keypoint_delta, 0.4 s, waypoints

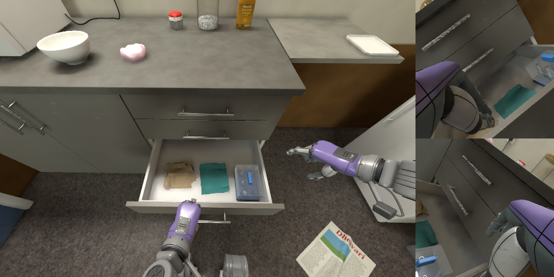R 287 430 210, -19 95 23, -61 -30 73, 52, tips 15 1 124, 15 92 125, 6 44 75, -10 40 66. L -38 553 100, 8 92 37, -19 38 -90, 0, tips 15 -40 125, 16 -54 126, 6 -43 74, -10 -40 66. Base. Head 0 54. Camera 1192, 0 81 58, 100 0 0

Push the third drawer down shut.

R506499498503501495497499501t500498500i500502500m500500500r500500499 L500502495500499501500499501t504469484i506531483m500500496r500500496 B500500500 E500500
